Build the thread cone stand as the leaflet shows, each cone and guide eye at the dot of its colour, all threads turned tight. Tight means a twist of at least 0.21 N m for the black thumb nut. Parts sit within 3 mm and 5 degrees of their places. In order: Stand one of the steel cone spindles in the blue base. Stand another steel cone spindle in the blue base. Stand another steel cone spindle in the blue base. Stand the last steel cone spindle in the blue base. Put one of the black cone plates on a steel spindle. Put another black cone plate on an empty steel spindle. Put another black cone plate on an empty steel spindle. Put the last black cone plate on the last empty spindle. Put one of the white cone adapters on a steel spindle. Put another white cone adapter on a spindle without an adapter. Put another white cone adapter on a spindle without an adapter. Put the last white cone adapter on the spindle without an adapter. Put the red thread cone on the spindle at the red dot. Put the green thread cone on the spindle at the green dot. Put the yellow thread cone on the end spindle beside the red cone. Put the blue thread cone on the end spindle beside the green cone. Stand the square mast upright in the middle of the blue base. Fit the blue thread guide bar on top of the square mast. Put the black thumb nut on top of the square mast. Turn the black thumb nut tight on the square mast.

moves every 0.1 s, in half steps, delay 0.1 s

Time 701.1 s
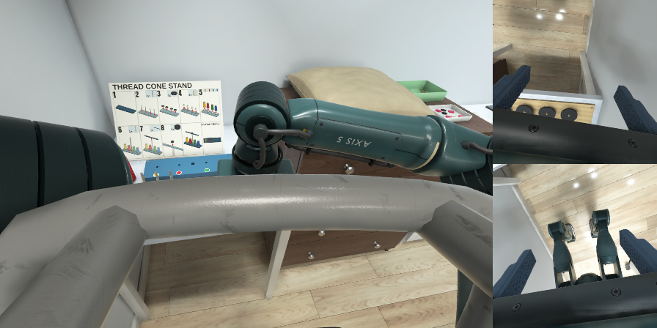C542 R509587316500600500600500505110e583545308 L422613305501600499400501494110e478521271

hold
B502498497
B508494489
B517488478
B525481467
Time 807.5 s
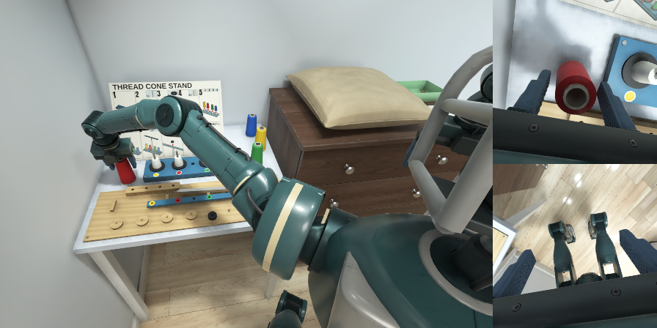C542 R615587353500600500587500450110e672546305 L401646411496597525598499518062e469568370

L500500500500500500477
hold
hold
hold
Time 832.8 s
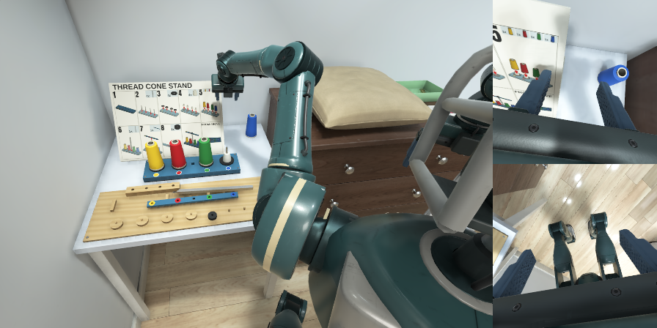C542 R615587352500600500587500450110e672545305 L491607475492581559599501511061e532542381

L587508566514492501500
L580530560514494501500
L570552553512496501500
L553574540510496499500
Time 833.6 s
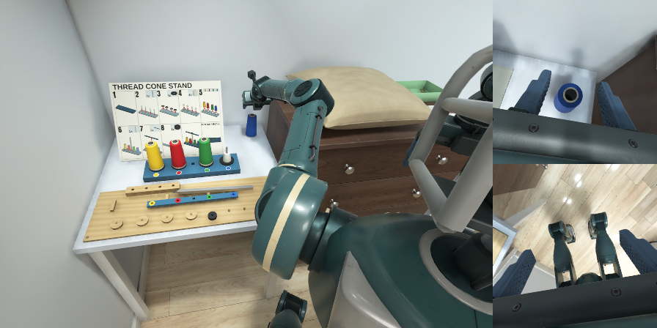C542 R615587353500600500587500450110e672545305 L515627494487571569598500519061e547563388

L500518500
hold
hold
hold
L500514500
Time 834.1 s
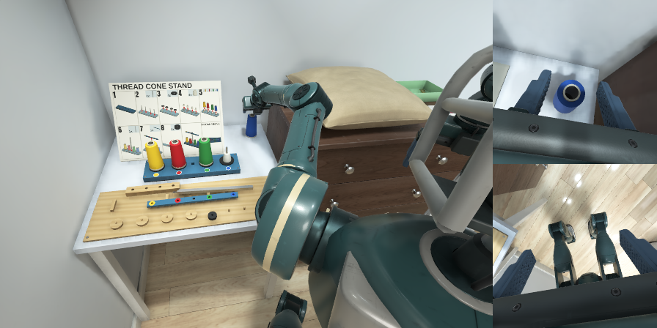C542 R615587352500600500587500450110e672545305 L515631494487571569598500519061e546566389

L500534502
L500552502e501534508
L500556502e505544508
L500550500e506542506
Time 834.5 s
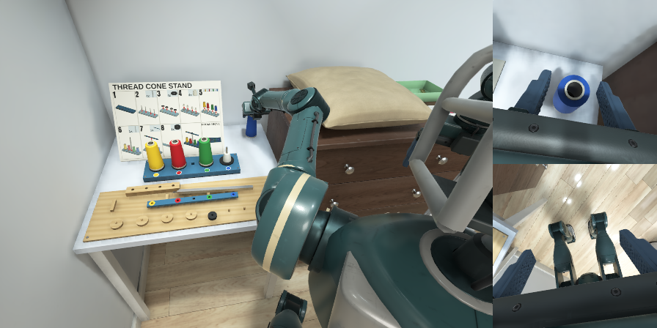C542 R615587352500600500587500450110e672545305 L515638494487571569598500519061e546570390

L500540500
L502520500
L500508500
hold
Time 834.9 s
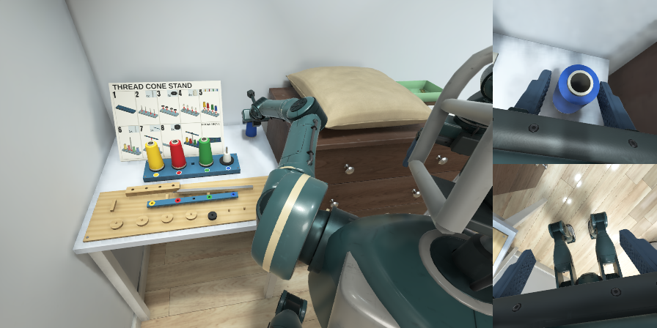C542 R615587353500600500587500450110e672546305 L515645494487571569598500519061e547576391

L500500500500500500479
hold
hold
hold
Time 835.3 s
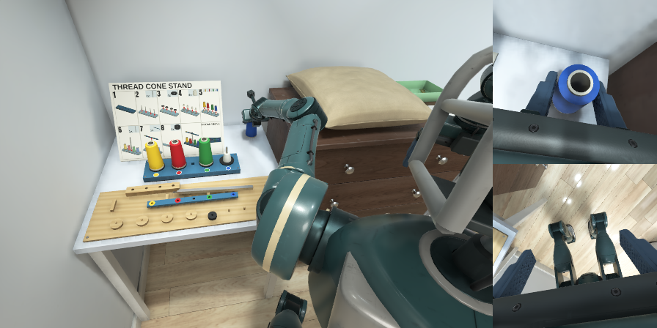C542 R615587352500600500587500450110e672546305 L515645494487571569598500519045e547576391

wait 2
L500480498500500500493
L497460492500498500504
L486446471500488500500
L472446446500478500500
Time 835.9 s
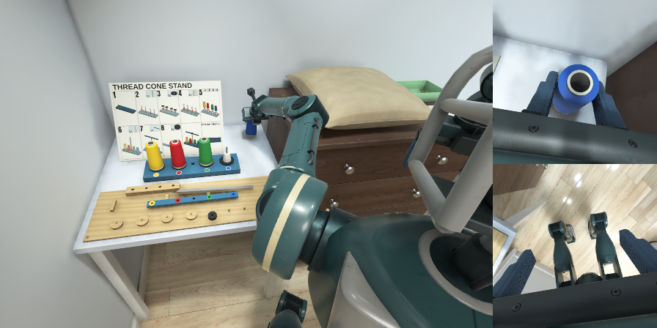C542 R615587353500600500587500450110e672546305 L514640493486571569598500520044e549571390

L461452427500470500500
L456460413500466500500
L453468409500462500500
L453468407500462502500
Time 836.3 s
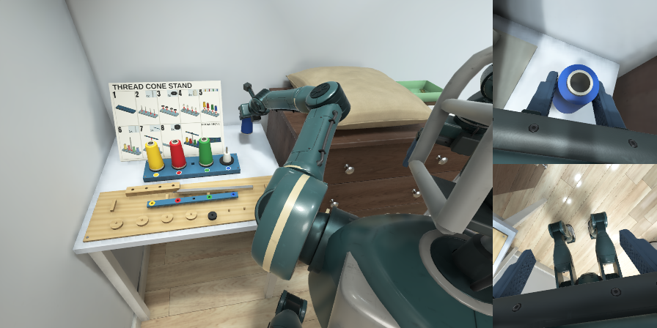C542 R615587352500600500587500450110e672546305 L507631477472571565592500540044e559560382

L455468407498462500500
L455468407498462500500
L453468407500462500500
L455470407500464500500
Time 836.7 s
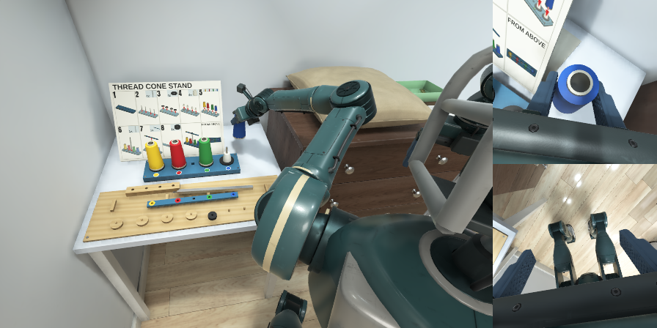C542 R615587352500600500587500450110e672546305 L499624460457571556580500561044e567558375

L457470409500464500500
L460474415498466500500
L470492438498476500500
L481508463500486500500e508504495
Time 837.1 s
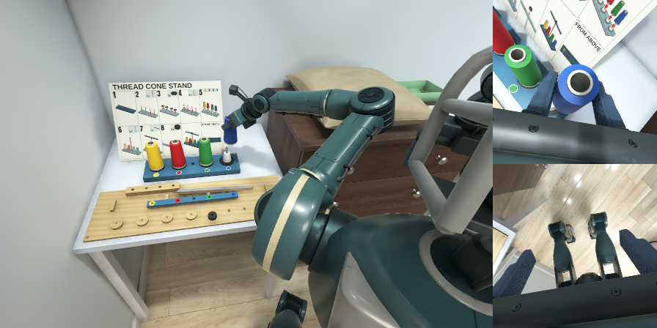C542 R615587352500600500587500450110e672546305 L490618441445571544562499578044e575559369

L491512483500492500500e502502500
hold
hold
hold
